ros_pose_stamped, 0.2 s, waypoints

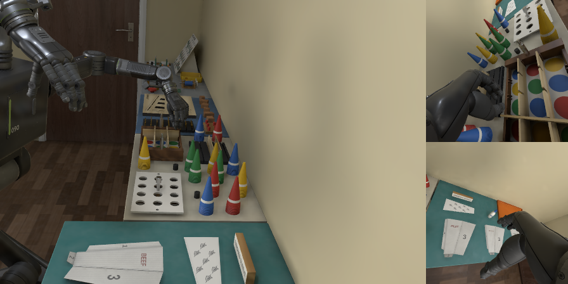R 400 -320 435, 0 0 -100, 99 -15 0, 96, tips 15 -12 123, 21 106 124, 4 106 125, -13 107 122, -28 104 102. L 443 519 98, 12 0 -99, -70 71 -8, 12, tips 15 -33 125, 23 -60 125, 7 -60 126, -10 -40 66, -21 -39 59. Base. Camera 819 -1018 680, -12 92 -38, 98 17 10
right_pose: {position: {x: 0.3999, y: -0.3199, z: 0.4351}, orientation: {x: -0.758, y: -0.652, z: -0.001, w: 0.000}}
right_gripper: {position: 0.0960}
right_thumb: {thumb_x: 0.0150, thumb_y: -0.0120, thumb_z: 0.1231}
right_index: {index_x: 0.0211, index_y: 0.1056, index_z: 0.1242}
right_middle: {middle_x: 0.0039, middle_y: 0.1063, middle_z: 0.1253}
right_ring: {ring_x: -0.0125, ring_y: 0.1067, ring_z: 0.1216}
right_little: {little_x: -0.0281, little_y: 0.1044, little_z: 0.1022}
left_pose: {position: {x: 0.4433, y: 0.5190, z: 0.0982}, orientation: {x: -0.379, y: 0.924, z: -0.023, w: 0.054}}
left_gripper: {position: 0.0122}
left_thumb: {thumb_x: 0.0149, thumb_y: -0.0331, thumb_z: 0.1246}
left_index: {index_x: 0.0234, index_y: -0.0603, index_z: 0.1249}
left_middle: {middle_x: 0.0065, middle_y: -0.0605, middle_z: 0.1259}
left_ring: {ring_x: -0.0098, ring_y: -0.0401, ring_z: 0.0657}
left_little: {little_x: -0.0211, little_y: -0.0389, little_z: 0.0593}
base: {forward: 0.0000, left: 0.0000, turn_left: 0.000}

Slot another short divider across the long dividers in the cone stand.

right_pose: {position: {x: 0.3999, y: -0.3198, z: 0.4351}, orientation: {x: -0.758, y: -0.652, z: -0.001, w: 0.001}}
left_pose: {position: {x: 0.4684, y: 0.5160, z: 0.0957}, orientation: {x: -0.459, y: 0.887, z: -0.022, w: 0.054}}
left_thumb: {thumb_x: 0.0145, thumb_y: -0.0329, thumb_z: 0.1246}
left_ring: {ring_x: -0.0098, ring_y: -0.0401, ring_z: 0.0658}
left_little: {little_x: -0.0209, little_y: -0.0397, little_z: 0.0586}
